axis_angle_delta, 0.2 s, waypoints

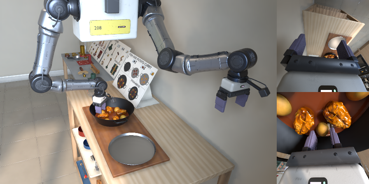R -14 -34 48, -1 0 -100, 70 -71 -1, 40. L 665 258 387, 0 1 -100, 0 -100 -1, 94. Base. Camera 1157 -384 786, -79 41 -45, 44 90 5

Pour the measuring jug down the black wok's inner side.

right position: 0.0 0.0 3.4; rotation: -0.93 -0.34 0.11 0.1
left position: 0.0 0.0 0.0
